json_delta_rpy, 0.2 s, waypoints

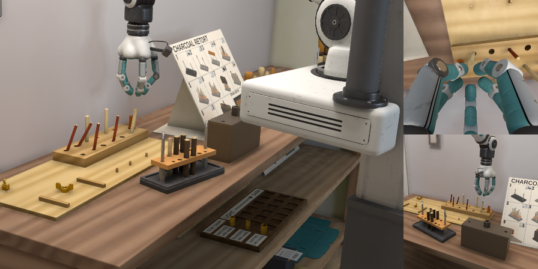R 728 -89 157, 0 0 -100, 73 69 0, 23, tips 0 -19 147, 19 -6 147, 11 16 146, -11 16 147, -19 -6 146. Base. Camera -531 1188 580, 60 -75 -29, -77 -64 6

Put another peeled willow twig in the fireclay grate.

{"arm": {"position": {"x": -0.1, "y": 0.2, "z": -18.6}, "thumb": {"thumb_x": 0.0, "thumb_y": -0.1, "thumb_z": 0.0}, "index": {"index_x": 0.1, "index_y": -0.1, "index_z": 0.0}, "middle": {"middle_x": -0.3, "middle_y": -0.2, "middle_z": 0.6}, "ring": {"ring_x": -0.1, "ring_y": 0.0, "ring_z": 0.0}, "little": {"little_x": -0.1, "little_y": -0.1, "little_z": 0.0}}, "base": {"forward": 0.1, "left": -0.2, "turn_left": 0.0}}
